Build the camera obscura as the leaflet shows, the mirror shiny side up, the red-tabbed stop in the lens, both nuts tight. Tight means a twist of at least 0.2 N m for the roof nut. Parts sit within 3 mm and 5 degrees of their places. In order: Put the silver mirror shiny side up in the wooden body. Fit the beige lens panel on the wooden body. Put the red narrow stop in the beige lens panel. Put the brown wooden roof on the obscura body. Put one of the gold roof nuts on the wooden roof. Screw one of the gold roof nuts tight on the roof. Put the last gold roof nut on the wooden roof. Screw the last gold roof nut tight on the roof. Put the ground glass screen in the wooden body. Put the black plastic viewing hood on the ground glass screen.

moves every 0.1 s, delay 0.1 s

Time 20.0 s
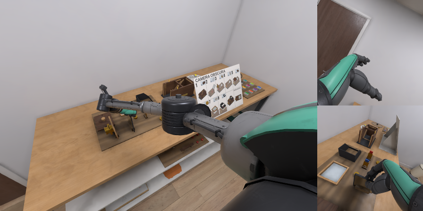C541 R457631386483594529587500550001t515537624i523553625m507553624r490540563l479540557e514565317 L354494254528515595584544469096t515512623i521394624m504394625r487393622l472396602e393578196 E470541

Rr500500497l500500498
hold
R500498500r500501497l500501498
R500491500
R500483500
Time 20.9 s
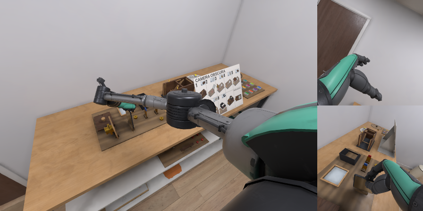C541 R457620386483594530587500550001t515537624i523552626m507553624r490542557l478542551e518562320 L354494254528515595584544469096t515512623i521394624m504394625r487393622l472396602e392578196 E470541

R507460507498500504500e517483514
R514455513495500508500e526483516
R522460518493500512500e534487515
R527470522491500515500e537490512
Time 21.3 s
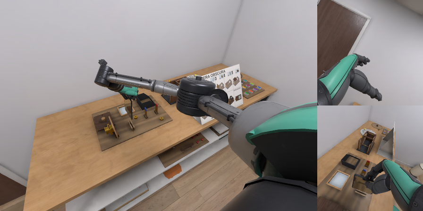C541 R461602389475593525586510550001t515537624i523552626m506553625r489543556l478542551e526556326 L354494254528515595584544469096t515512623i521394624m504394625r487393622l472396602e393578196 E470541

R528481523491500515500
R525490521492500514500
R518496515494500510500
R511497509497500507500
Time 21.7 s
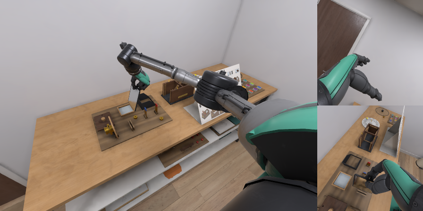C541 R471595398456589514582533547001t515537624i523552626m506553625r489543556l478542551e540553329 L354494254528515595584544469096t515512623i521394624m504394625r487393622l472396602e392578196 E470541

R505499504
hold
hold
hold
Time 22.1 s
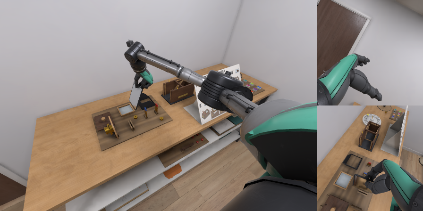C541 R473594400452587512580538547001t515537624i523552626m506553625r489543556l478542551e543553329 L354494254528515595584544469096t515512623i521394624m504394625r487393622l472396602e392578196 E470541

hold
B501496500
B503488500
B505480500
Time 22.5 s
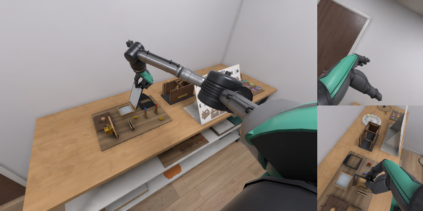C541 R474594400452587513580537547001t515537624i523552626m506553625r489543556l478542551e544553330 L354495254528515595584544469096t515512623i521394624m504394625r487393622l472396602e393578196 E470541

R504501503499500501500 B507472500
B508463500
B510456500
B511450500
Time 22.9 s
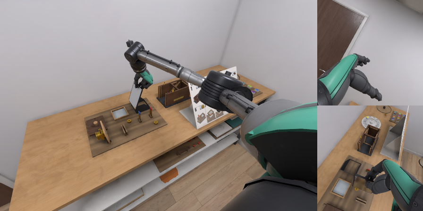C541 R473594400452587512580538547001t515537624i523552626m506553625r489543556l478542551e544553330 L354494254528515595584544469096t515512623i521394624m504394625r487393622l472396602e393578196 E470541

B513445500
R501500501 B514440500
B515437500
B515434500
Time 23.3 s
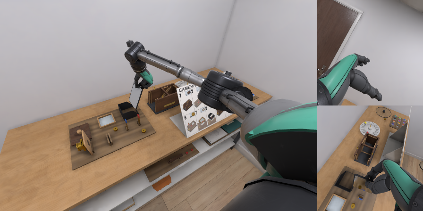C541 R473594400452587512580538547001t515537624i523552626m506553625r489543556l478542551e541553327 L354495254528515595584544469096t515512623i521394624m504394625r487393622l472396602e390578194 E470541

B516432500
B516432500
B515433500
B515434499
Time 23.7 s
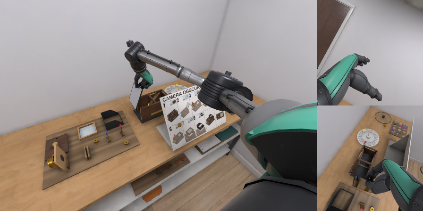C541 R473594400452587512580538547001t515537624i523552626m506553625r489543556l478542551e540553327 L354494254528515595584544469096t515512623i521394624m504394625r487393622l472396602e389578193 E470541

B515437500
B513442500
B512447500
B511452500
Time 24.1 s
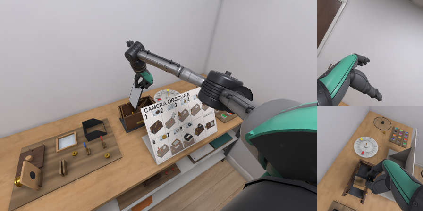C542 R473595399452587512580538547001t515537624i523552626m506553625r489543556l478542551e541553327 L354494254528515595584544468096t515512623i521394624m504394625r487393622l472396602e390577193 E470541

B510459500
B508466500
B506474500
B504483500
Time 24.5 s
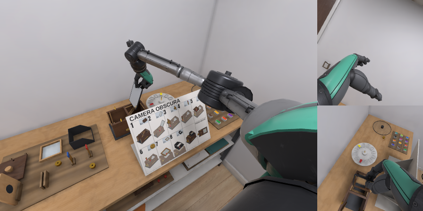C542 R473595399451587512580538547001t515537624i523552626m506553625r489543556l478542551e542553328 L354494254528515595584544469096t515512623i521394624m504394625r487393622l472396602e391577194 E470541

B502491500
hold
hold
hold
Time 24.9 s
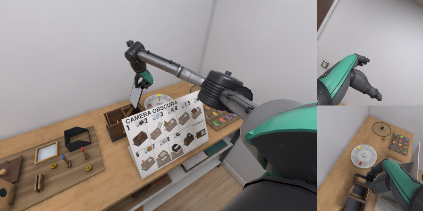C541 R473594400452587512580538547001t515537624i523552626m506553625r489543556l478542551e543553329 L354494254528515595584544469096t515512623i521394624m504394625r487393622l472396602e392578196 E470541

hold
hold
R505501504499500502500
R510502507497500505500
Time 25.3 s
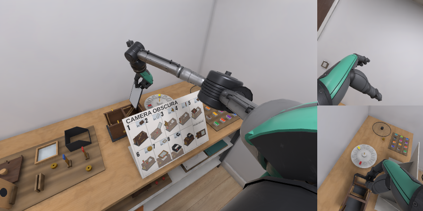C541 R473594400451587512580538547001t515537624i523552626m506553625r489543556l478542551e543553329 L354494254528515595584544469096t515512623i521394624m504394625r487393622l472396602e392578196 E470541

R516504511495500508500
R521506516494500511500
R525509520493500513500
R527513521492499514500
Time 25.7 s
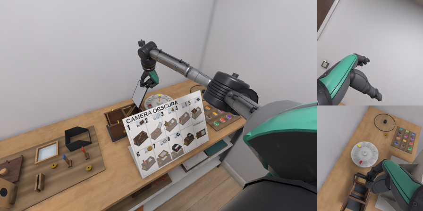C541 R480597405440580505574552543001t515537624i523552626m506553625r489543556l478542551e548554329 L354494254528515595584544469096t515512623i521394624m504394625r487393622l472396602e393578196 E470541

R525515520492499513500
R522517516493500511500
R514516510496500508500
R507513505498500504500
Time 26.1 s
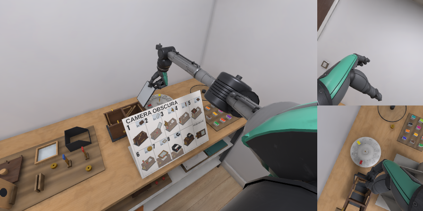C541 R490603413427568496562569537001t515537624i523552626m506553625r489543556l478542551e549555329 L354494254528515595584544469096t515512623i521394624m504394625r487393622l472396602e392578196 E470541

R503507502
hold
hold
hold
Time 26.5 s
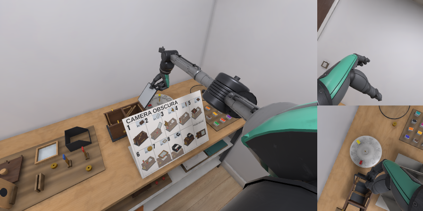C541 R491606414425567495561571536001t515537624i523552626m506553625r489543556l478542551e548556329 L354494254528515595584544469096t515512623i521394624m504394625r487393622l472396602e392578196 E470541

R500502498498500502500
R499506497496501504500
R497508496495501504500
R496509495495500504500
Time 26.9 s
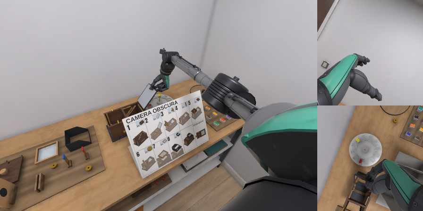C541 R491608413423564493558574533001t515537624i523552626m506553625r489543556l478542551e547556329 L354494254528515595584544469096t515512623i521394624m504394625r487393622l472396602e392578196 E470541

R495509495
R494509495
R493509495
R493510496
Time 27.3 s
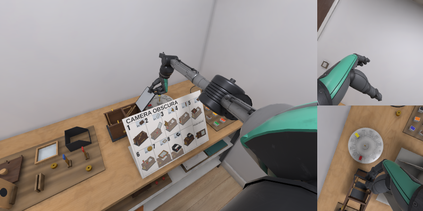C541 R488612411421561491556577530001t515537624i523552626m506553625r489543556l478542551e545558328 L354494254528515595584544469096t515512623i521394624m504394625r487393622l472396602e392578196 E470541

R494509497
R495509497
R496509497
R496509497
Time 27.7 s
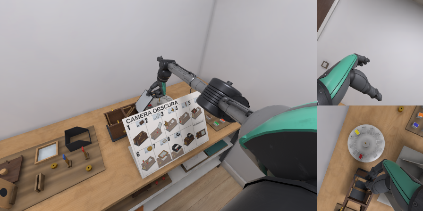C541 R486616410421561491556577530001t515537624i523552626m506553625r489543556l478542551e544559328 L354494254528515595584544469096t515512623i521394624m504394625r487393622l472396602e393578196 E470541

R495509496
R494508496
R493508496
R493508495
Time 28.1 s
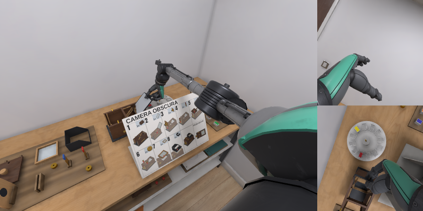C541 R483620408421561491556577530001t515537624i523552626m506553625r489543556l478542551e542561327 L354494254528515595584544469096t515512623i521394624m504394625r487393622l472396602e392578196 E470541

R492509495
R491510495
R491511494
R492509495
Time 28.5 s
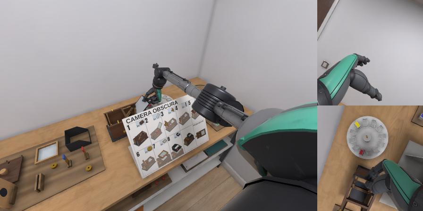C541 R479624406421561491556577530001t515537624i523552626m506553625r489543556l478542551e540562326 L354494254528515595584544469096t515512623i521394624m504394625r487393622l472396602e392578196 E470541

R495504497
hold
hold
R501500500
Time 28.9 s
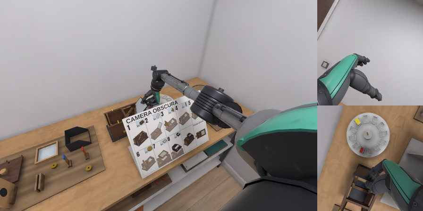C541 R477626405421561491556577531001t515537624i523552626m506553625r489543556l478542551e539564325 L354494254528515595584544469096t515512623i521394624m504394625r487393622l472396602e393578196 E470541

Rt501507498i500496499
Rt500502499i500499499m500499499
Rt500499500i500501500m500501500
Rt500499500m500502500
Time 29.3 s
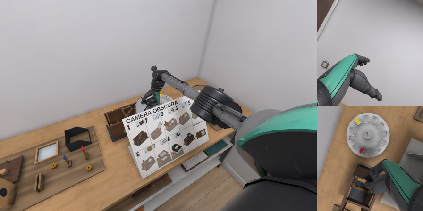C541 R478627405421561491556577530003t515535624i524553625m506554625r489543556l478542551e539564325 L354494254528515595584544469096t515512623i521394624m504394625r487393622l472396602e392578196 E470541

Rt500499500i500502500m500502500
Rt500498500i500503500m500503500
Rt500496500i500506500m500506500r500499501l500499501
Ri500507500r501497503l500500503
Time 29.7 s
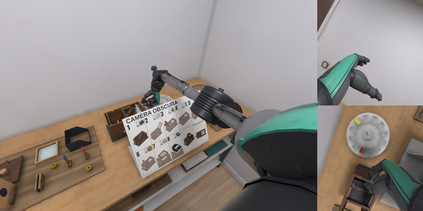C541 R478626405421561491556577530007t514534624i524555626m506557625r489543556l478542551e539564325 L354494254528515595584544469096t515512623i521394624m504394625r487393622l472396602e392578196 E470541

Rt501499500r500498506l500499504
Rl501497504
Rr500500503l501498504
Rr500500502
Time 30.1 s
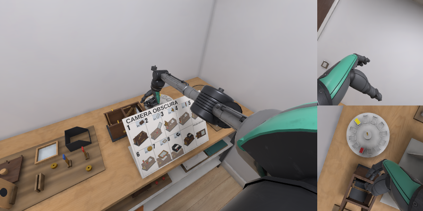C541 R478626405421561491556577530014t515532624i524561625m506561625r490540562l478539556e539564325 L354494254528515595584544469096t515512623i521394624m504394625r487393622l472396602e392578196 E470541

Rr500500502
Rr500500502l500500502
Rr500500502
R501499500t500497500i500503500m500504500r500500502
R505494502t500494500i500506500m500507500l501500501
R510489504i500506500
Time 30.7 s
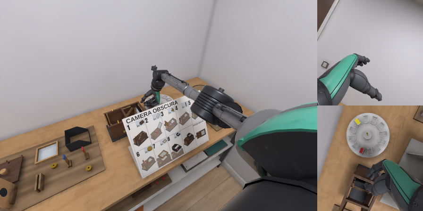C541 R478626405421561491556577530017t515531624i524563625m506563625r490540565l478539559e539564325 L354494254528515595584544469096t515512623i521394624m504394625r487393622l472396602e392578196 E470541

R513481506502499500500
R513476505505496498500e523495503
R506476502514490495500e530497502
R499480499522483492500e531502498
